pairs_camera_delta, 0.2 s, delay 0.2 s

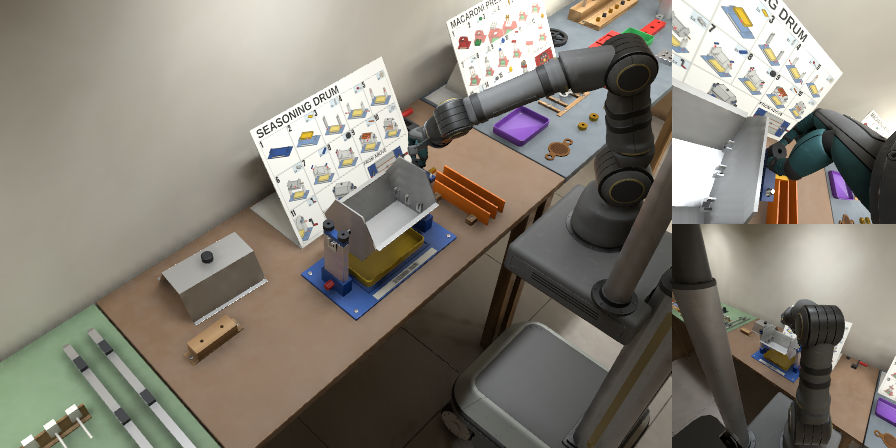R 180 -137 1420, 1 70 71, -32 -67 67, 9, tips 14 24 104, 13 54 105, 5 38 53. Base. Camera 1116, -1 -69 -72

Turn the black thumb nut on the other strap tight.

position x=-1 y=+0 z=-1 rotation rx=+1.5 ry=+45.1 rz=+46.6 grip=-9 thumb thumb_x=+1 thumb_y=+12 thumb_z=-4 index index_x=+2 index_y=-13 index_z=-4 middle middle_x=+0 middle_y=+0 middle_z=+0 | base forward=+0 left=+0 turn_left=+0.0
